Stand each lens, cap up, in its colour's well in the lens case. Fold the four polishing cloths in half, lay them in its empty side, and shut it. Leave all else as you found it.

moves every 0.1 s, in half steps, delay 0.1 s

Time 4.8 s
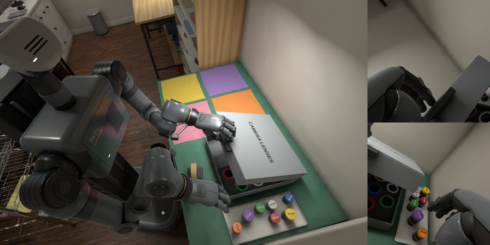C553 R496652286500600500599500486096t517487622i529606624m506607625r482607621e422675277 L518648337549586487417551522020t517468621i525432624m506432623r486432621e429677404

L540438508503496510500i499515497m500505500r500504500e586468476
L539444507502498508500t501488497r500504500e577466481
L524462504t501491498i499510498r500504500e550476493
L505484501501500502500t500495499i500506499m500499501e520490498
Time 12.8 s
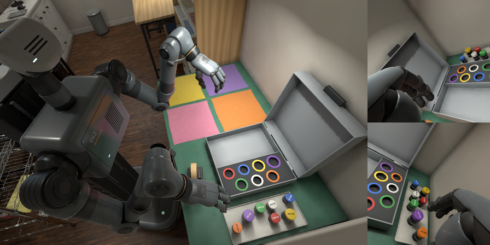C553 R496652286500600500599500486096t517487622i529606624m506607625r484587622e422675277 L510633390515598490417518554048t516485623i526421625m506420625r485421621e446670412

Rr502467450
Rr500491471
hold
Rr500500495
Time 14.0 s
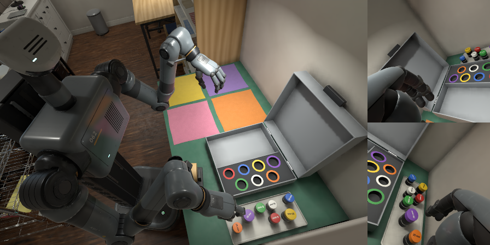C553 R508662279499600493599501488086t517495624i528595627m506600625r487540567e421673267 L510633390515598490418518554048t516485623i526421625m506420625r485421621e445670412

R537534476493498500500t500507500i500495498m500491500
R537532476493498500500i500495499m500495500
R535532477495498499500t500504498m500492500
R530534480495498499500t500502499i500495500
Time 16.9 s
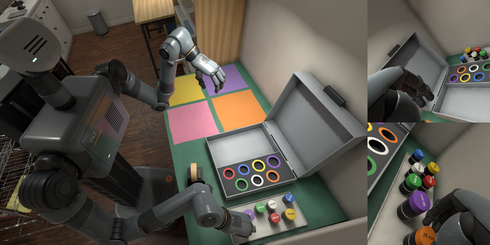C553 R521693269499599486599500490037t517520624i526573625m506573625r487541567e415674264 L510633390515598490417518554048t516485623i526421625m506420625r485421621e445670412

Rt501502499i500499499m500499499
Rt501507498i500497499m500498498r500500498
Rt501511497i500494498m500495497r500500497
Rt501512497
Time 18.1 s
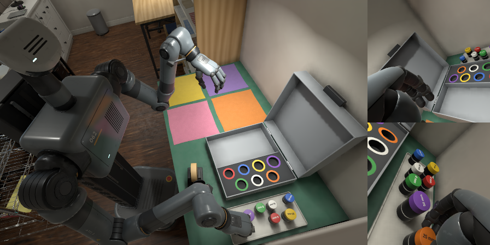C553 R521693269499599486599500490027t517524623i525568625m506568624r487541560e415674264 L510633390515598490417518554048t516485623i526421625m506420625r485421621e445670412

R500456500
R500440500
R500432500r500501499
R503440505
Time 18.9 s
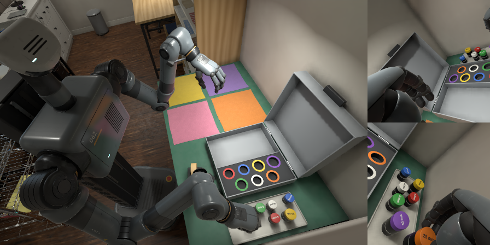C553 R523674271499599486599500489027t516524623i525568625m506568624r486543556e426671264 L509633390515598490417518554048t516485623i526421625m506420625r485421621e445670412

R552498555
R552498555
R551500553e547474512
R551500553e548466499
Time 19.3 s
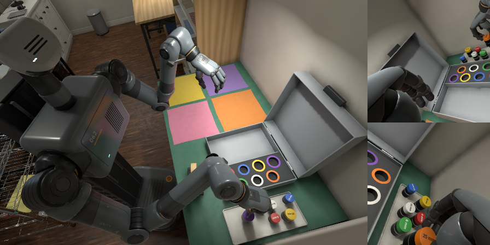C553 R534673283498599486599500489027t516524623i525568625m506568624r486543556e437667270 L510633390515598490417518554048t516485623i526421625m506420625r485421621e445670412

R551500553e547466509
R551498553e547464512
R550498556e547460512
R551498553e548454511
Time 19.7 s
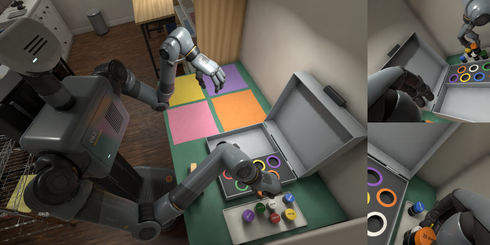C553 R547673297498599486599501490027t517524623i525568625m506568624r486543556e448659272 L510633390515598490417518554048t516485623i526421625m506420625r485421621e446670412

R551500553e548448511
R551500553e548442513
R550500552e545440520
R539510542e535452519
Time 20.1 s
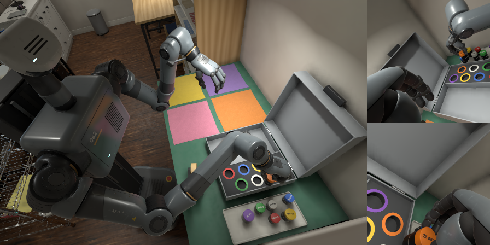C553 R559673309498599486599501489027t517524623i525568625m506568624r486543556e459647275 L510633390515598490417518554048t516485623i526421625m506420625r485421621e446670412

R525522527e520472514
R513530511e507490508
R504532502e499504503
R498526501
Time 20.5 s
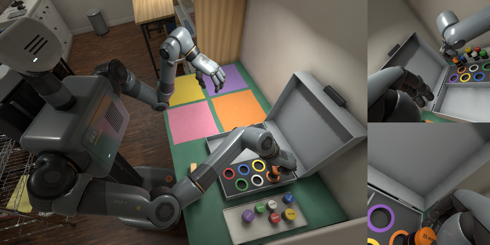C553 R565678316498599486599500490027t517524623i525567625m506568624r486543556e464640279 L510633390515598490417518554048t516485623i526421625m506420625r485421621e445670412

R498516501
R500508500
hold
hold
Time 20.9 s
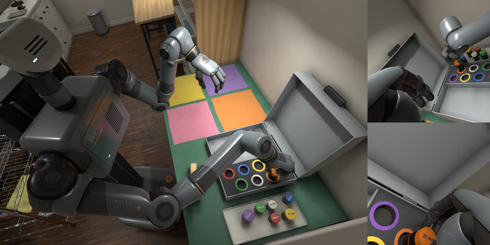C553 R565682316498599486599500490027t517524623i525567625m506568624r486543556e463641279 L510633390515598490417518554048t516485623i526421625m506420625r485421621e446670412

hold
R502500503
R506502506
R506504506
R502506503
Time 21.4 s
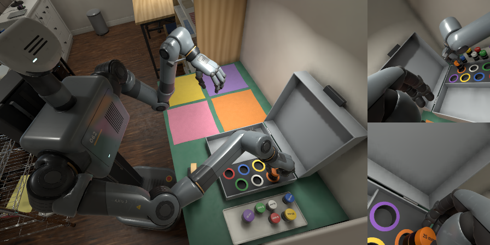C553 R566682316498599486599500490027t516524623i525567625m506568624r486543556e464640280 L510633390515598490417518554048t516485623i526421625m506420625r485421621e446670412

R500508500
R499512498
R499514498
R500514500
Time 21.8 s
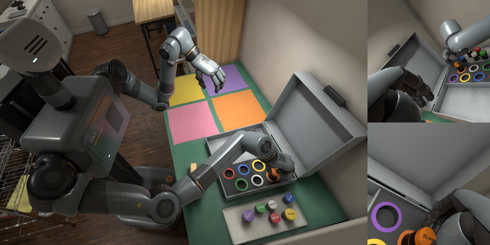C553 R566684317498599486599500490027t516524623i525568625m506568624r486543556e464641281 L510633390515598490417518554048t516485623i526421625m506420625r485421621e446670412

R500514500
R498514501
R498512501
R500510500
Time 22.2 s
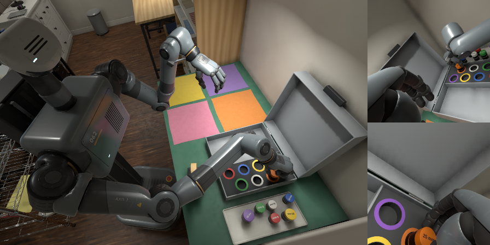C553 R566688317498599486599500490027t516524623i525568625m506568624r486543556e463642282 L510633390515598490417518554048t516485623i526421625m506420625r485421621e446670412

hold
hold
hold
Rt501509498i500495499m500496499
Rt501503500i500498500m500498500
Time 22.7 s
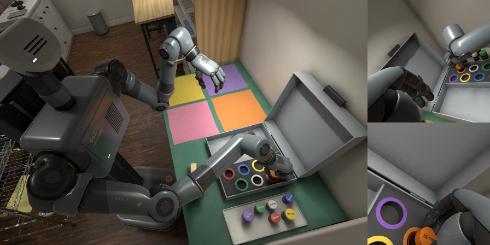C553 R566689317499599486599500490027t516524623i525567625m506568624r486543556e463642282 L509633390515598490417518554048t516485623i526421625m506420625r485421621e446670412

Rt500499500i500501500m500501500
Rt500499500i500501500m500501500
R499504498t500498500i500502500m500502500
Rt500498500i500503500m500502500
Rt500495500i501507500m500506500r500499502
Rm500506500r500499505
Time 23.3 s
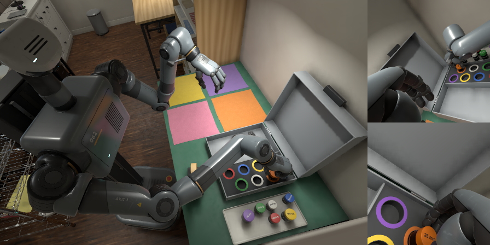C553 R566690316498599486599500490033t516521624i526571625m506571625r486543556e463642282 L510633390515598490417518554048t516485623i526421625m506420625r485421621e446670412

Rr500499505
Rt501498500r500499505
Rr500499505
Rr500499505
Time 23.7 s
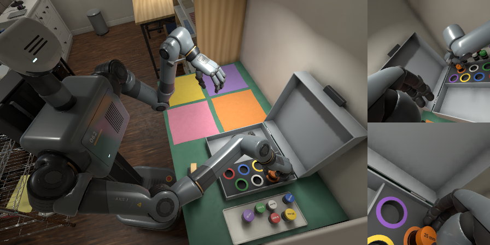C553 R566689316499599486599500490042t516518624i526576625m506576625r487541561e463642282 L510633390515598490417518554048t516485623i526421625m506420625r485421621e446670412

R500498500
R500492500
R500484500
R498468501
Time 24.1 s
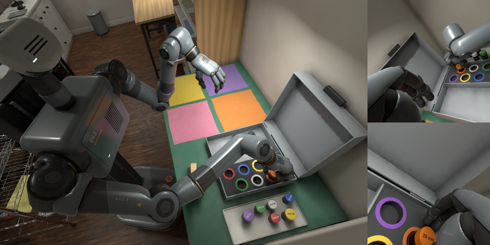C553 R566688316499599486599500490043t517517624i526576625m506576625r487540566e463642282 L510633390515598490417518554048t516485623i526421625m506420625r485421621e446670412

R498456501
R500468500
hold
hold
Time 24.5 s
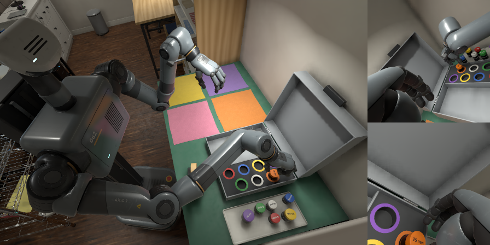C553 R566682317499599486599500490043t517517624i526576625m506576625r487540566e464640281 L509633390515598490417518554048t516485623i526421625m506420625r485421621e446670412

hold
R504490491
R506482480
R512486462502498499500
R517496450504492500500
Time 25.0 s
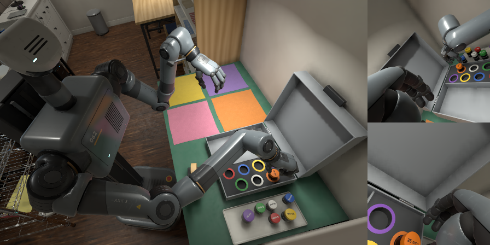C553 R567680314499599486599500490043t517517624i526576625m506576625r487540566e464640280 L510633390515598490417518554048t516485623i526421625m506420625r485421621e446670412

R518500445504490500500
R519500446504492500500
R518500445504492500500
R517500447504492500500
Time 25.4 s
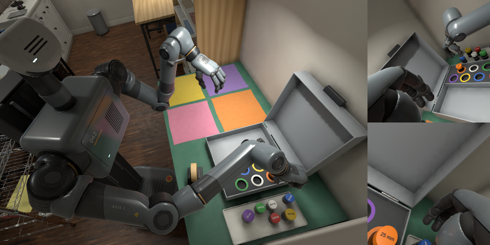C553 R571679303500599489600500496043t517517624i526576625m506576625r487540566e464639274 L510633390515598490417518554048t516485623i526421625m506420625r485421621e446670412

R512514462
R508528479500498500500
R504536488
R503532489
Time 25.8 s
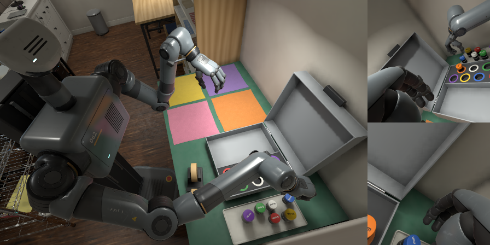C553 R574683295500600491600500500043t517517624i526576625m506576625r487540566e464638272 L510633390515598490417518554048t516485623i526421625m506420625r485421621e446670412

R501520495
hold
R500500500
hold
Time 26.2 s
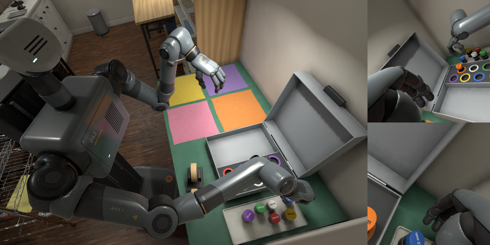C553 R574687293500600491600500500043t517517624i526576625m506576625r487540566e464639272 L510633390515598490417518554048t516485623i526421625m506420625r485421621e446670412

R500502500
R501510502
R502520503
R502524503
R501526502
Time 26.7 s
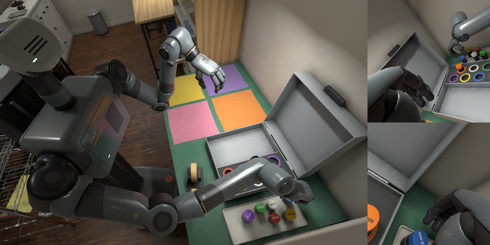C553 R575690294500600491600500500043t517517624i526576625m506576625r487540566e464639274 L510633390515598490417518554048t516485623i526421625m506420625r485421621e446670412

R500520500
R500514500
R500508500
hold
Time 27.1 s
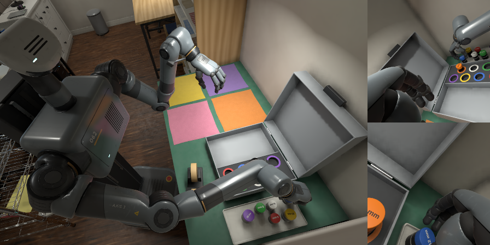C553 R575694294500600491600500500043t517517624i526576625m506576625r487540566e464640275 L510633390515598490417518554048t516485623i526421625m506420625r485421621e446670412

hold
Rt500503500i500496500m500497500
Rt500509500i499491500m500491500
Rt500512500i499487500m500487500
Rt500511500i499494500m500492500
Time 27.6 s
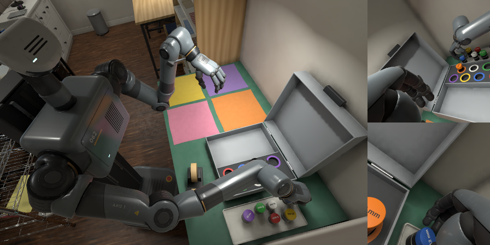C553 R575694294500600491600500500040t517518624i526574625m506575625r487540566e464640276 L510633390515598490417518554048t516485623i526421625m506420625r485421621e446670412

Rt499500500i499494500
Rt500503499i500497499m500498498
Rt501508497i500495498m500496497r500500497
Rt502513497i500495498m500495498
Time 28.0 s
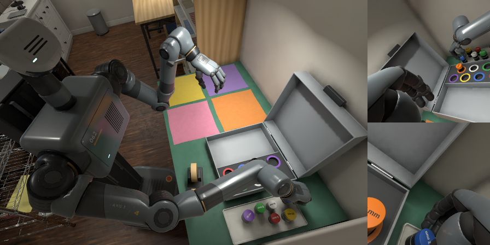C553 R575694294500600491600500500027t516523624i525566625m506567625r487540566e464640276 L510633390515598490417518554048t516485623i526421625m506420625r485421621e446670412

Rr500500497
Ri499494499m500494499r500500497
Rm500494498r500500497
hold
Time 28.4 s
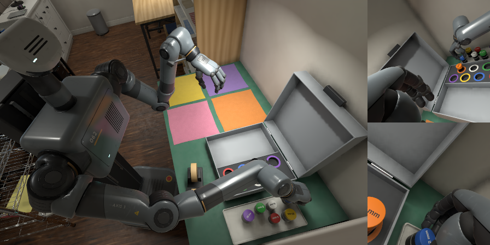C553 R575695294500600491600500500025t517525623i525566625m506567625r487540563e464640276 L510633390515598490417518554048t516485623i526421625m506420625r485421621e446670412

Rr500500497
R500498500
R500492500
R499484498t501512497r500501498
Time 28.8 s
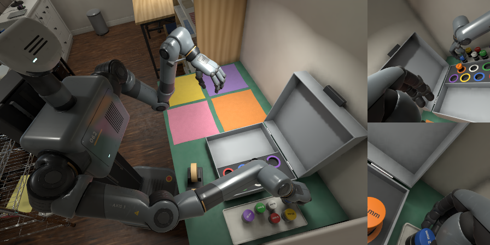C553 R575694294500600491600500500025t517525623i525566625m506566625r487540559e464640276 L510633390515598490417518554048t516485623i526421625m506420625r485421621e446670412

R499468498e500492481
R498452501e504486479
R498436501r500501499
R498432501
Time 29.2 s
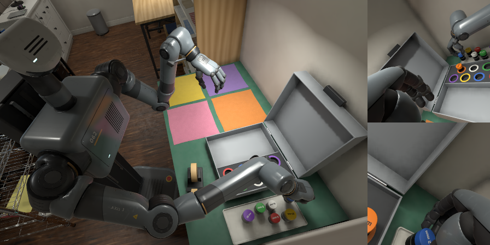C553 R575686294500600491600500500025t517525623i525566625m506566625r487541557e464638272 L510633390515598490417518554048t516485623i526421625m506420625r485421621e446670412

R494442506
R487458513
R467478527500498500500
R449492543500494500500
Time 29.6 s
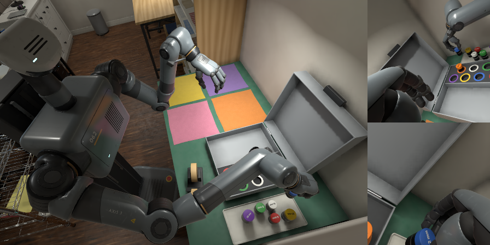C553 R573675296500600491600500500025t517525623i525566625m506566625r487542557e464636269 L510633390515598490417518554048t516485623i526421625m506420625r485421621e446670412

R441500550501494502500
R439500551501494502500
R439500551501494502500
R439500551500494500500
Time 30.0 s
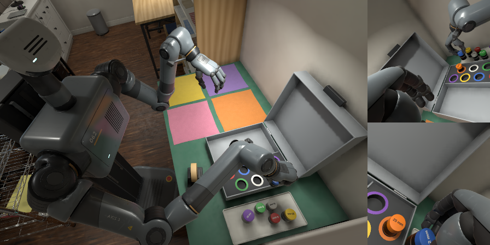C553 R561674305501600491600500504025t517525623i525566625m506566625r487542557e459644265 L510633390515598490417518554048t516485623i526421625m506420625r485421621e446670412

R440502552498492501500
R440502552499492503500e485518498
R440500552501494502500e485516498
R443502548501494502500
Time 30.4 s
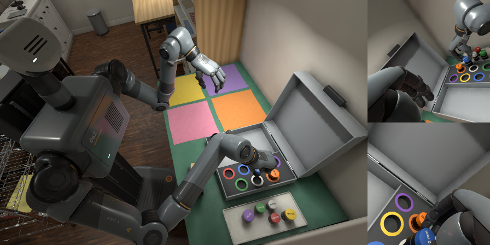C553 R547674318501600491600500510025t517525623i525566625m506566625r487542557e454649264 L510633390515598490417518554048t516485623i526421625m506420625r485421621e446670412

R456512536
R472524524
R488532512
R498536504
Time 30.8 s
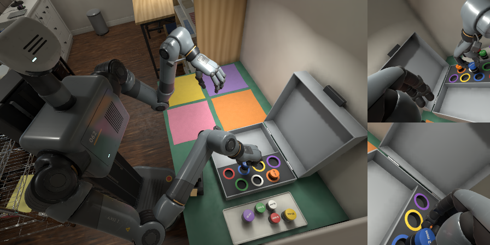C553 R538678325501600491599500512025t517525623i525566625m506566625r487542557e451653265 L509633390515598490417518554048t516485623i526421625m506420625r485421621e445670412

R500530500
R500518500
R499508498
Rt500511497i500493498r500501500
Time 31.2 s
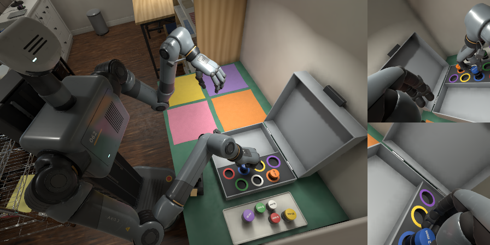C553 R538684325501600491599500512025t517525623i525566625m506566625r487542557e449655265 L510633390515598490417518554048t516485623i526421625m506420625r485421621e445670412

hold
hold
R501500502
R503502501
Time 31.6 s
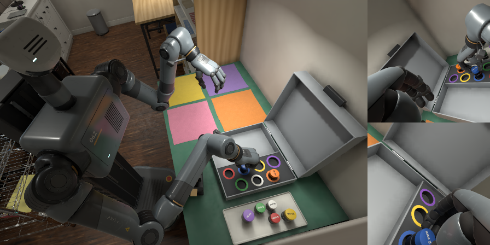C553 R538684325501600492599500512025t516525623i525566625m506566625r486543557e449655265 L510633390515598490417518554048t516485623i526421625m506420625r485421621e445670412

R503502501
R500504500
R500508500
R500512500
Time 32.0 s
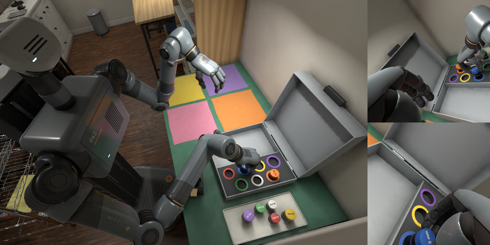C553 R539685325501600492599500512025t516525623i525566625m506566625r486543557e449655265 L510633390515598490417518554048t516485623i526421625m506420625r485421621e445670412

R500514500
R499514498
R499514498
R500514500
